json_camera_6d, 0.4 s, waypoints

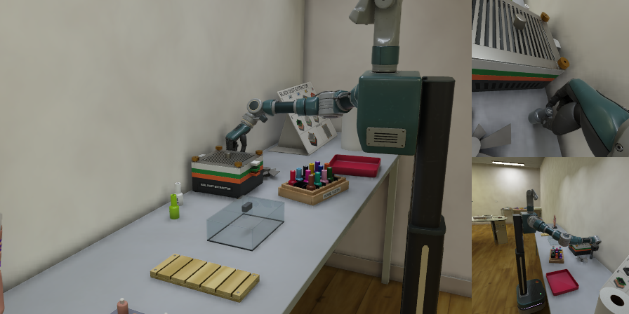R 3 -3 1985, 2 96 26, -92 12 -38, 8, tips 15 29 125, 16 60 126, 6 43 74, -10 40 66, -21 39 59. Base. Camera 1488, -2 -96 -27
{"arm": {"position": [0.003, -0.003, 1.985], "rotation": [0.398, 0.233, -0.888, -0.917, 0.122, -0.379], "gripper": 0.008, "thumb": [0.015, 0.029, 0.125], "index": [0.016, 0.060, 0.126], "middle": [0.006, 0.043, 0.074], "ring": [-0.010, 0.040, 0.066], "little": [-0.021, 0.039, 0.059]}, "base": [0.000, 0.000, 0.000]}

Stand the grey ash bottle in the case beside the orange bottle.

{"arm": {"position": [0.008, -0.039, 1.972], "rotation": [0.406, 0.230, -0.885, -0.914, 0.124, -0.387], "gripper": 0.000, "thumb": [0.016, 0.043, 0.121], "index": [0.018, 0.047, 0.121], "middle": [0.006, 0.043, 0.069], "ring": [-0.010, 0.040, 0.061], "little": [-0.020, 0.039, 0.056]}, "base": [0.000, 0.000, 0.000]}
